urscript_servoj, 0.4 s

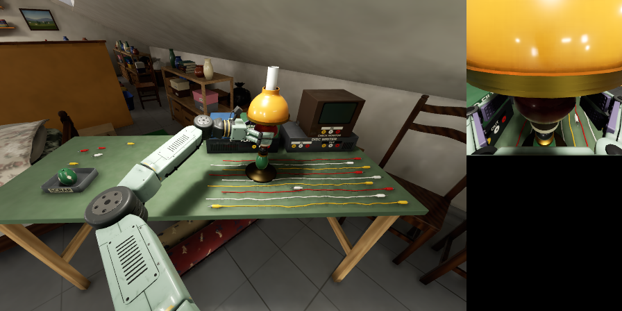R joints -46 89 81 80 20 51 73, 852 -170 997, 14 -98 -14, -99 -14 0, 120. Torso joints 565. Base. Camera 244 -5 1312, 81 -5 -58, -6 -100 0
servoj([-0.8070, 1.5476, 1.4178, 1.3896, 0.3506, 0.8960, 1.2682])
rq_move(0)
set_torso([0.565])
set_base([0.000, 0.000, 0.0000])

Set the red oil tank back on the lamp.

servoj([-0.8687, 1.5444, 1.3965, 1.3830, 0.3474, 0.9683, 1.2694])
set_base([0.000, 0.000, -0.0002])
